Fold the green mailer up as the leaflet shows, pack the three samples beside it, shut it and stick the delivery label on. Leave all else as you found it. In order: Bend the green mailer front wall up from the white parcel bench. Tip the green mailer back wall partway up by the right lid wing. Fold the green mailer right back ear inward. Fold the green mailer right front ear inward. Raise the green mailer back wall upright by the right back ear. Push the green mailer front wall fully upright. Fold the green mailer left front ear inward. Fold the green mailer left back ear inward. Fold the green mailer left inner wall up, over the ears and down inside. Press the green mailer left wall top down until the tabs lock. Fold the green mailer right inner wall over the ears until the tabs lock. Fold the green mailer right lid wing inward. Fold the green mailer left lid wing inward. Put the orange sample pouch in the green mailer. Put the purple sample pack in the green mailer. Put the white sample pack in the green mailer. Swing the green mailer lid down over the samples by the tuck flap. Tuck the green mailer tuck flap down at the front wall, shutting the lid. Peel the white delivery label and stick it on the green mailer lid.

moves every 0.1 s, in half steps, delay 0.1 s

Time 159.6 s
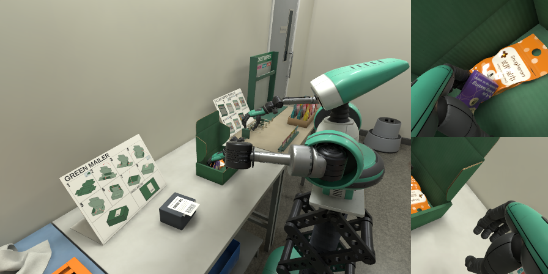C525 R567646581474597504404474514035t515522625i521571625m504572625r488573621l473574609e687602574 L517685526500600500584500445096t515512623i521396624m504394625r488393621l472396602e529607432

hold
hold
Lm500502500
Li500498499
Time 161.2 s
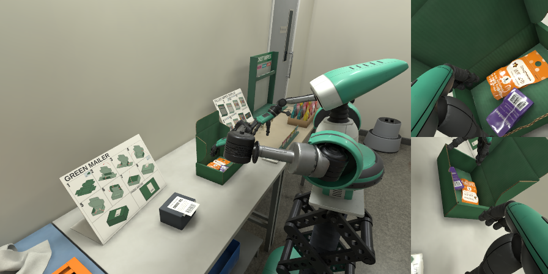C525 R585654569487599499411488457095t515492624i521602626m504601626r488602622l473600605e693593570 L525659516500600500583500445096t515512623i521395624m504394626r488393621l472396602e528593419

R551522463503450488500 L483498405498502501500
R550526463504450485500 L454502404
R547528467505452487500 L439502404e515504393
R541534469504458489500 L438500407500502500500e523504392
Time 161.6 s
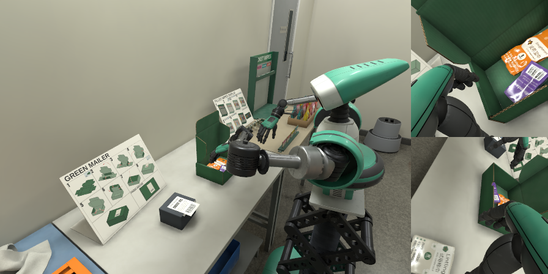C525 R596660561497600500433497425095t515492624i521602626m504601626r488602622l472600604e693593571 L516659493500600500583500444096t515512623i521394624m504394626r488393621l472396602e529594398

R530542478503472492500 L438488411505510502500e534510387
R518550486501484493500 L437474418509522507500e544516390
R508552494500492496500 L438452433518540516500
R504552498 L444440450522552521500
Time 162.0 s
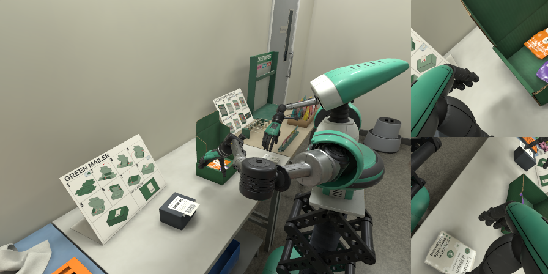C525 R600670558500600500442500419095t515492624i521602626m504601626r488602622l472600604e691597572 L503652478493599510569512428096t515512623i521394624m504394626r488393621l472396602e538597374

R500544500 L455442465522548521500
R501534502 L466456477516536517500
R501520502 L482476488508520509500
hold
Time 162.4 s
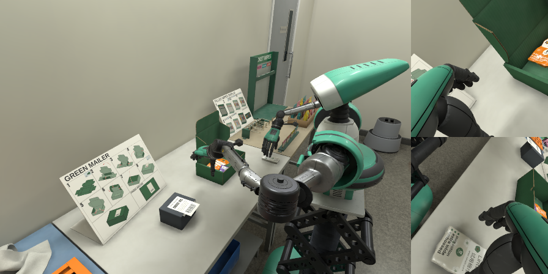C525 R600676558501600500442500419095t515492624i521602626m504601626r488602622l472600604e690600573 L497644474486597522549526417096t515512623i521394624m504394626r488393621l472396602e545599364

hold
hold
L500500500
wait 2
R500498500
hold
L500500500
hold
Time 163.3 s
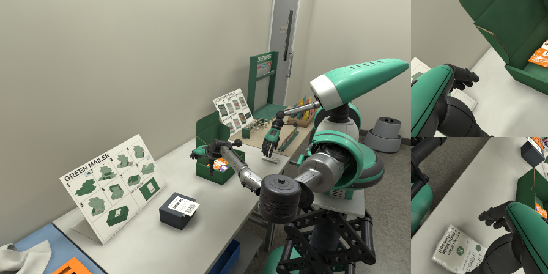C525 R600676558500600500442500419095t515492624i521602626m504601626r488602622l472600604e690600573 L497644474486597522550526417096t515512623i521394624m504394626r488393621l472396602e545599364

hold
R497520499500502500500
R497542499500506500500
R499552498500508500500
R499548498500506500500
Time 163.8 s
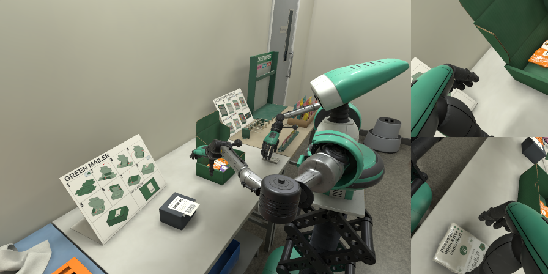C525 R600683558501600500439501421095t515492624i521602626m504601626r488602622l472600604e689603574 L497644474486597522550526417096t515512623i521394624m504394626r488393621l472396602e545599364

R499536498501504502500
R501528497
R500514500
Rm499501500
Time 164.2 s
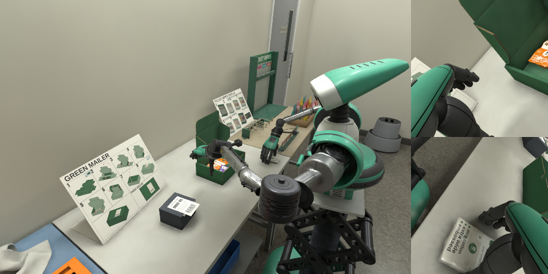C525 R599688557499600500438499422094t515492624i521602626m505601625r488602622l472600604e688605574 L497644474486597522550526417096t515512623i521394624m504394626r488393621l472396602e545599364

hold
Rm499502501
Rt500504500m499496501r500497500l500497501
R503502501t500506500i500498500m499493501r500495500l500496502
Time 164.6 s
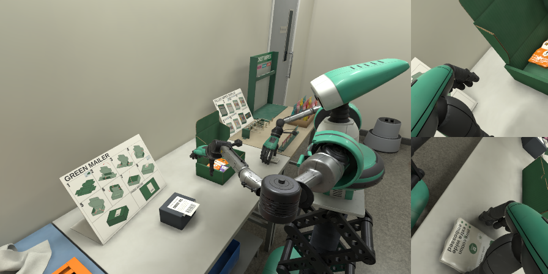C525 R599688557499600499438499422093t515493624i521602626m504600625r488601622l473598606e688605574 L497644474486597522550526417096t515512623i521394624m504394626r488393621l472396602e545599364

R501498502t500506501r500495500l500495502
R502498504t500506501i500496500r500495500l500495502
R501498502t500506500i500496499m500494500r500495500l500495502
Rt500504500i500496500m500495501r500495500l499494501
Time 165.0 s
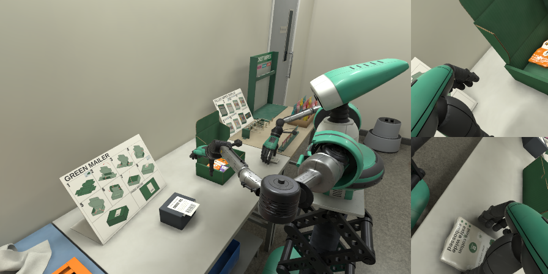C525 R600688557500600500438500422078t515501625i521596625m504594625r488594621l473590609e688604574 L497644474486597522550526417096t515512623i521394624m504394626r488393621l472396602e545599364

Rt500503500i500496500m500495501r500495500
Rt500504500i500495500m500495500r500495500l500496500
Rr500495500l500496500
Ri500496500m500495500r500495500l500495500
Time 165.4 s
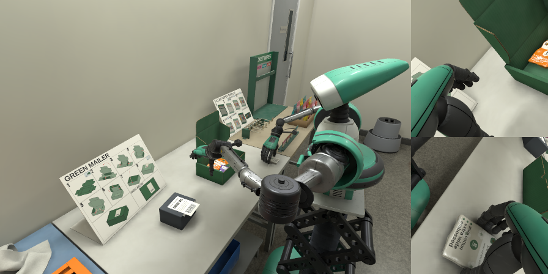C525 R600688557500600500438500422069t515505625i521591625m504589625r488588621l473583609e688604574 L497644474486597522550526417096t515512623i521394624m504394626r488393621l472396602e545599364

Rt500503500i500495500m500495500r500495500l500496500
Rt500504500i500495500m500495500r500495500l500496500
Ri500495500m500495500r500495500l500496500
Rt500504500i500495500m500495500r500495500l500496500
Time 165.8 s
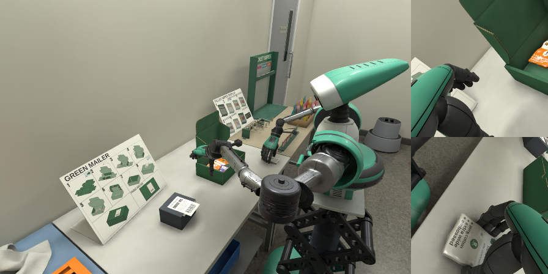C525 R600688557500600500438500422063t515507625i521586625m504584625r488583622l473579609e688604574 L497644474486597522550526417096t515512623i521394624m504394626r488393621l472396602e545599364

Rt500504500i500495500m500495500r500495500l500496500
Ri500495500m500495500r500495500l500496500
Rt499505500i500495500m500495500r500495500l500496500
Ri500495500m500495500r500495500l500496500
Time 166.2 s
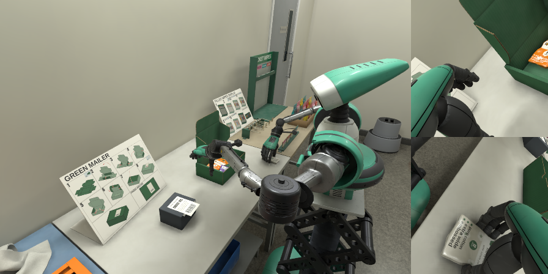C525 R600688557500600500438500422056t515509625i521581625m504579625r488578622l473573609e688604574 L497644474486597522550526417096t515512623i521394624m504394626r488393621l472396602e545599364

Ri500495500m500495500r500495500l500495500
Rt500505500i500495500m500495500r500495500l500495500
Rt500506500i500495500m500495500r500495500l500495500
Ri500495500m500494500r500495500l500495500
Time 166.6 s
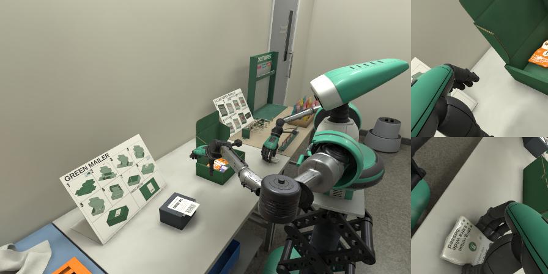C525 R600688557500600500438500422051t515510625i521577626m504574626r488574622l473567609e688604574 L497644474486597522550526417096t515512623i521394624m504394626r488393621l472396602e545599364

Rt500501500i500494500m500494500r500494500l500495500
Ri500494500m500494500r500494500l500495500
Ri500494500m500494500r500494499l500495500
Ri500493500m500493500r500493499l500495500
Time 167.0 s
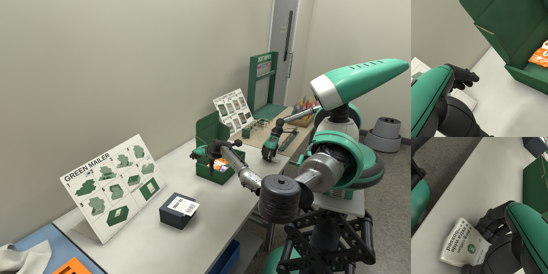C525 R599688557500600500438500422049t516507625i521573626m503570626r488569622l473562609e688604574 L497644474486597522550526417096t515512623i521394624m504394626r488393621l472396602e545599364

Ri500493499m501493499r500494499
Rt499502500i500492499m501493499r500495500
Ri500492499m500493499r500495500
Ri500494500r500495500
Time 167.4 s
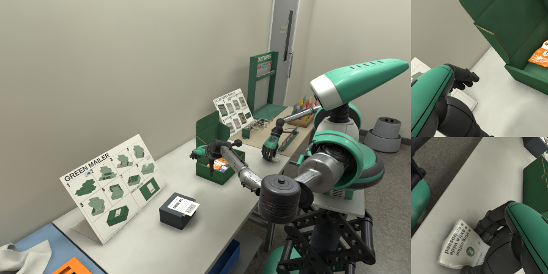C525 R600688557500600500438500422045t516505624i521567626m504564626r488564622l473558609e688604574 L497644474486597522550526417096t515512623i521394624m504394626r488393621l472396602e545599364

Ri500494500m500494500r500494499
Rt500504500i500494500m500494500r500494499
Ri500492499m500494499r500494499
Rt499504500i500491499
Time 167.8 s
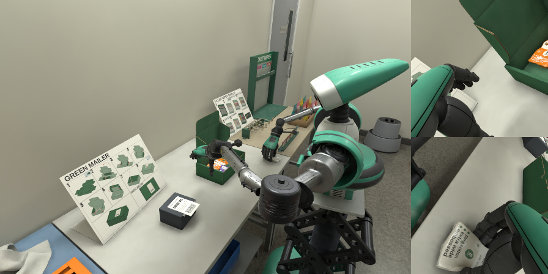C525 R599688557500600500438500422042t516503624i521561626m503558626r487558622l473558609e688604574 L497644474486597522550526417096t515512623i521394624m504394626r488393621l472396602e545599364

Rt499510500i500495498r500494500l500496500
Rt500518500i500493498m501496498
R501500502t500524498i499491496m501494497r500495500
R500498500t500525498i499489497m501493498r500495499l500497500
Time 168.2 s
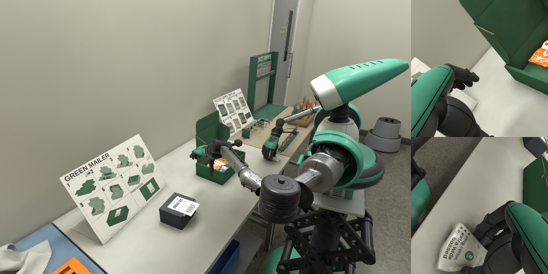C525 R600688558500600501438500422032t516509624i521557625m504555625r487555623l473555609e688604574 L497644474486597522550526417096t515512623i521394624m504394626r488393621l472396602e545599364

Rt500522497i499489497m500492498r500493499l500495500
Rt500516497i500491498m500492499r501493499l500495500
Rt500512498i500492499m500493499
Rt499510498i500493499m500494500
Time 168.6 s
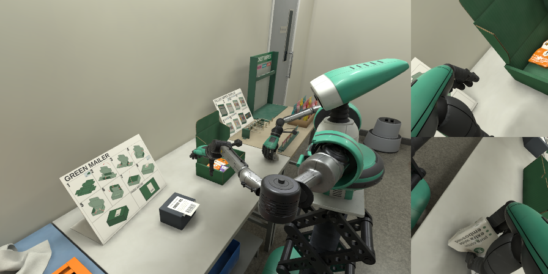C525 R600688558500600501438500422005t517526623i520547624m504545623r488547622l472550610e688604574 L497644474486597522550526417096t515512623i521394624m504394626r488393621l472396602e545599364

Rt499512498i500492498r500499500
Rt500514497i499491497
Rt500515497
Rt500514497i499493497
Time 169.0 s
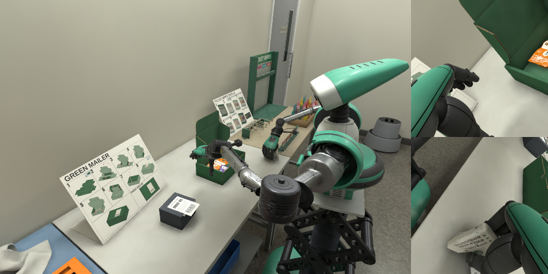C525 R600688558500600501438500422003t517527624i520545624m504544624r488547622l471550610e688604574 L497644474486597522550526417096t515512623i521394624m504394626r488393621l472396602e545599364

Rt499511498i500495498m500499500
Rt499509498i500496498m501500500
Rt499507499i500498499m500501500
Rt499505499
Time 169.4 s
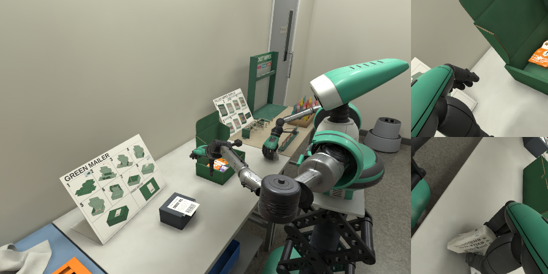C525 R600688558500600501438500422004t516525625i521544623m504545624r488547622l471550610e688604574 L497644474486597522550526417096t515512623i521394624m504394626r488393621l472396602e545599364

Rt499504499i500501500
Rt499504499
R503502501t499503500m500501501
Ri500502501
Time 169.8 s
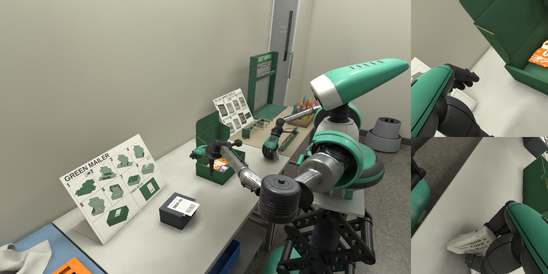C525 R600688558500600501438500422006t516523625i520543623m504545625r488547622l471550610e688604574 L497644474486597522550526417096t515512623i521394624m504394626r488393621l472396602e545599364

hold
R500500500t499503499
hold
hold
